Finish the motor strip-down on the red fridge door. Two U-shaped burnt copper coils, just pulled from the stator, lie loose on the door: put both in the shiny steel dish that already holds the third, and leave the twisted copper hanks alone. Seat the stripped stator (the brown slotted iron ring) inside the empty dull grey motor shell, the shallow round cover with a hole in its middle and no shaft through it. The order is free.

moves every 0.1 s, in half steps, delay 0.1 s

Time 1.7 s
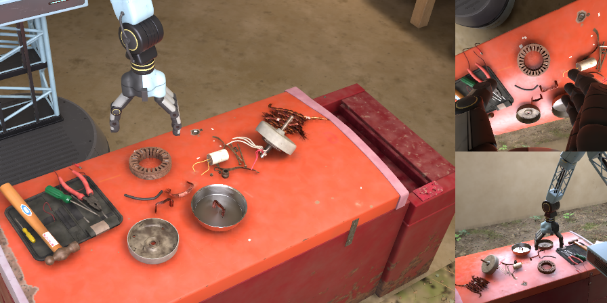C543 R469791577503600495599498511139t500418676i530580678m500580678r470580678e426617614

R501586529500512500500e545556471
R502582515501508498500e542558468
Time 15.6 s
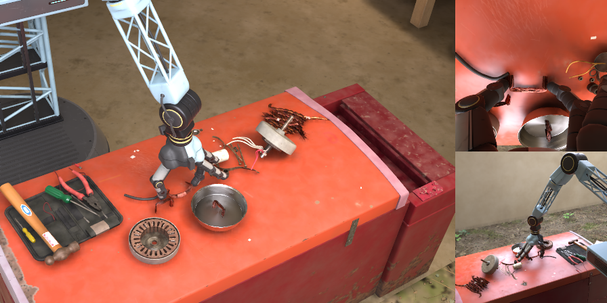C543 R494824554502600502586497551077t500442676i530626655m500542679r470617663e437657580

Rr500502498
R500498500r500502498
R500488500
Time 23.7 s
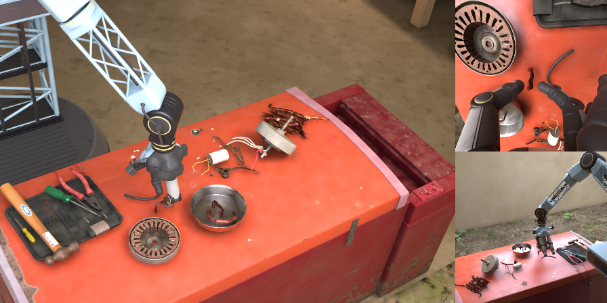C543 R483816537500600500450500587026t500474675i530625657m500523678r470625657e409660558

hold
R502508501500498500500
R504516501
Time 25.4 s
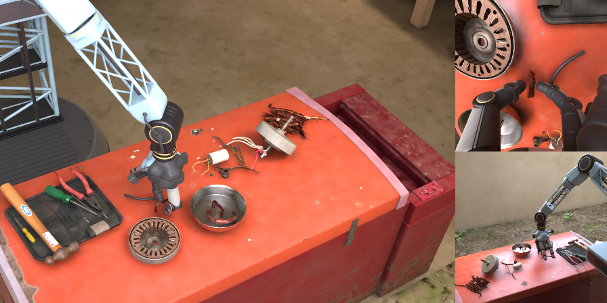C543 R484823537500600500448500585019t500478675i530625657m500520678r470625657e412666558

Rt500504500m500495500
Rt500504500m500495500
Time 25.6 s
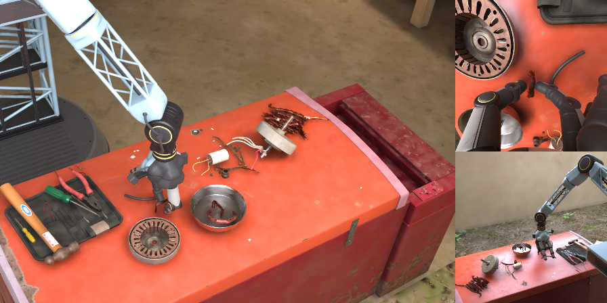C543 R484823537500600500448500585014t500480675i530625657m500517678r470625657e412666558

Rt500504500
Rt500501500m500497499
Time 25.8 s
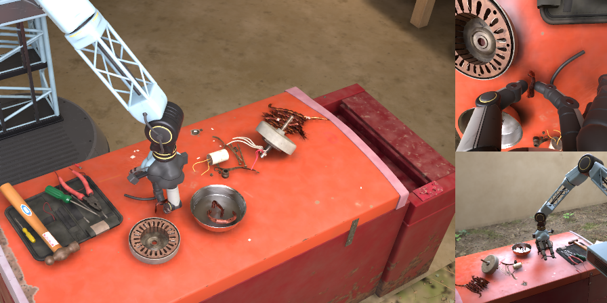C543 R484823537500600500448500585008t500483675i530625657m500514678r470625657e412666558

Rt500504499i500496504m500493497r500497502
Rt500501500i500501500m500500501r500499500
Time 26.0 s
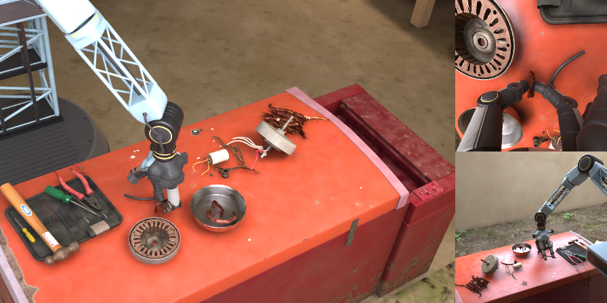C543 R484823537500600500448500585005t500484675i530624657m500512677r470625657e412666558

Rt500501500i500500501m500498500
Rt500499501i500501499m500503502r500503498
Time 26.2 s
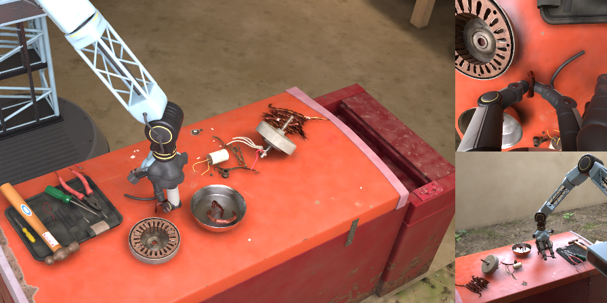C543 R484823537500600500448500585001t500485675i530624658m500509677r470622659e412666558

Rt500500501r500502499
hold
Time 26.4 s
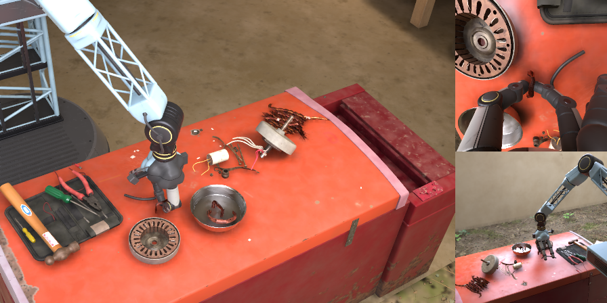C543 R484823537500600500448500585002t500485675i530624658m500510678r470624657e412666558

Rm500501500
R500498500
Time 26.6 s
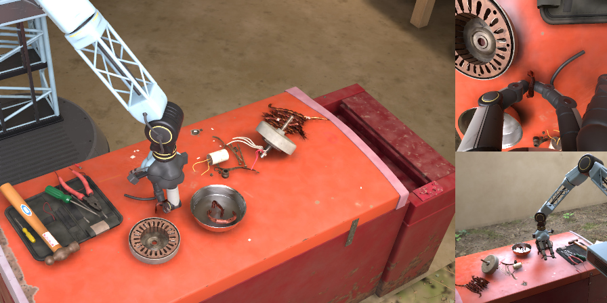C543 R484823537500600500448500585004t500485676i530624657m500512678r470625657e412666558

R500488500
R502474501500502500500
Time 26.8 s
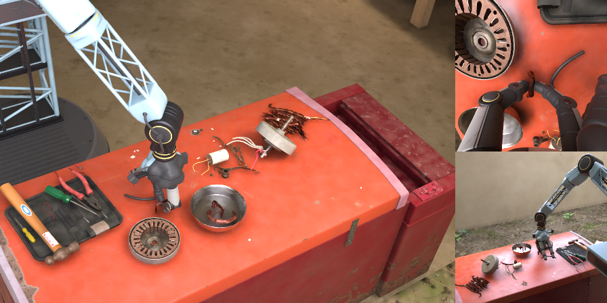C543 R484823537500600500448500585004t500485676i530624657m500512678r470625657e412666558

R510450501503512503500
R527436501504522507500
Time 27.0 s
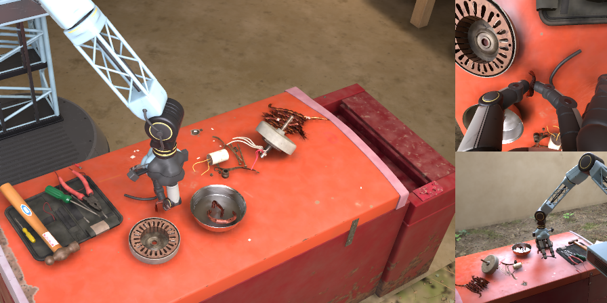C543 R484819537500600500449500586004t500485676i530624657m500512678r470625657e411664558

R556442500508536510500
R582458501509548513500
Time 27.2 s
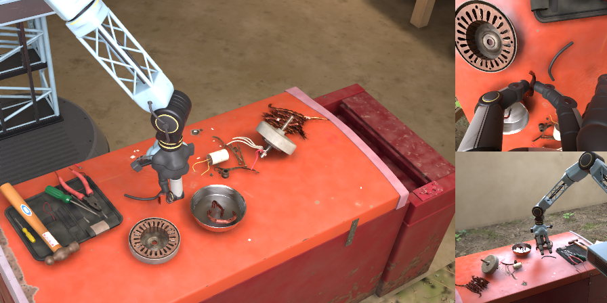C543 R488812537497600502459497591004t500485676i530624657m500512678r470625657e412661560

R593478500510554515500
R595490502510556515500
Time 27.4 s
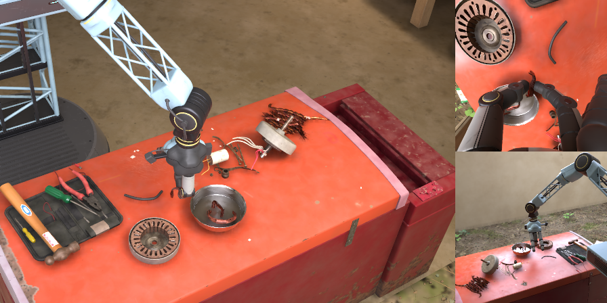C543 R497808537493600507478492597004t500485676i530624657m500512678r470625657e417663562

R591498501510554515500
R591500499509550515500
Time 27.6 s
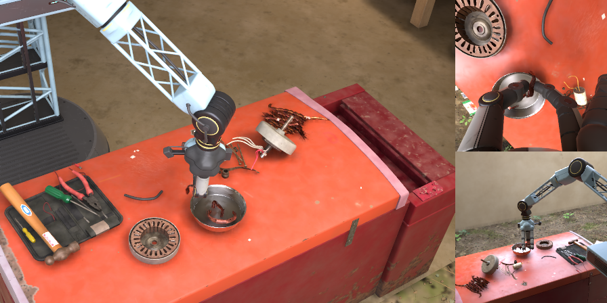C543 R507807538489599513499487599004t500485676i530624657m500512678r470625657e426670564

R587502500507542512500
R581504501506536510500
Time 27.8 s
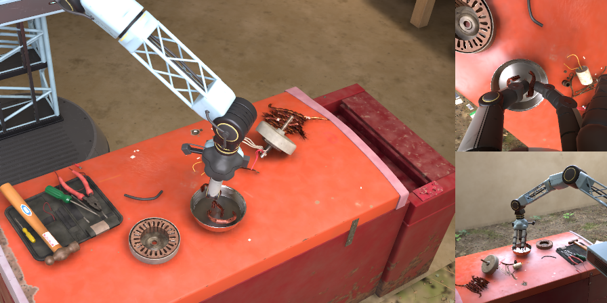C543 R520807538486597520522483596004t500485676i530624657m500512678r470625657e438685569

R558510501503524505500
R532516502499512502500
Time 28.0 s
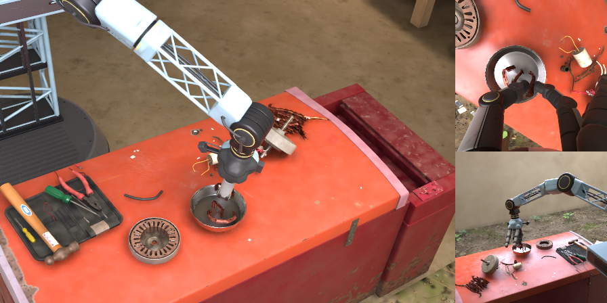C543 R527808539486596523532482593004t500485676i530624657m500512678r470625657e443694572

R513512499
hold
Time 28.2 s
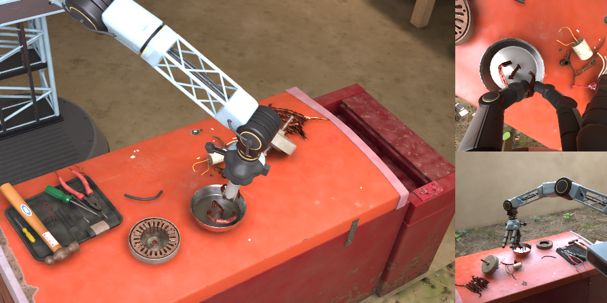C543 R528809539486596523534483592004t500485676i530624657m500512678r470625657e444696573

R499500498500500500500
R498500499
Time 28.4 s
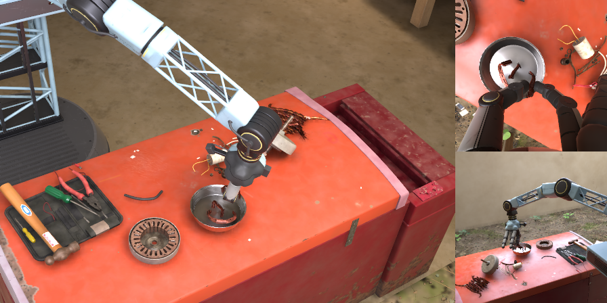C543 R528809539486596523534483593004t500485676i530624657m500512678r470625657e445696573

hold
hold
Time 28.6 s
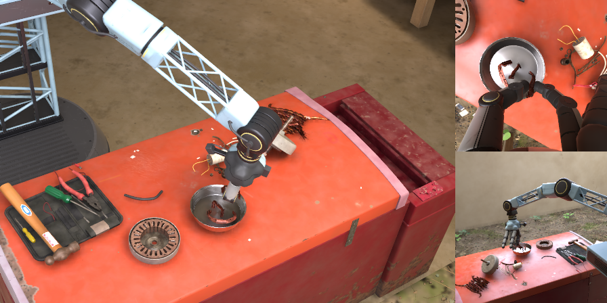C543 R528809539486596523534483592004t500485676i530624657m500512678r470625657e445697573

hold
R500510500
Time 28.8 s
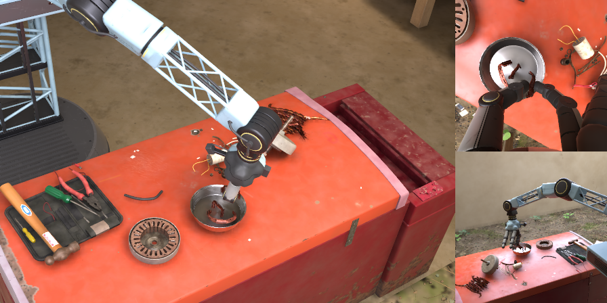C543 R528809539486596523534483592004t500485676i530624657m500512678r470625657e445697573

R500520500
R500530500
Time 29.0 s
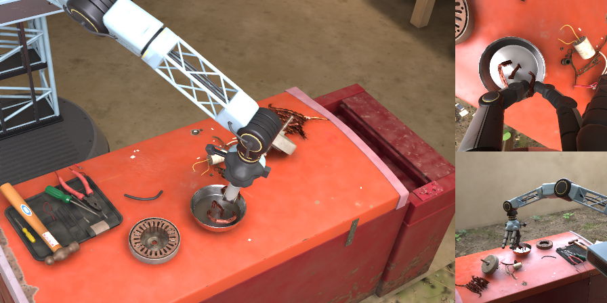C543 R528811538486596523534483592004t500485676i530624657m500512678r470625657e445697573

R500532500
R500528500
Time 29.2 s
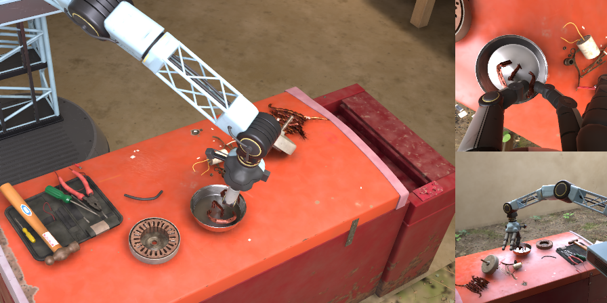C543 R528814538486596523534483592004t500485676i530624657m500512678r470625657e446700573

R500520500
R500510500
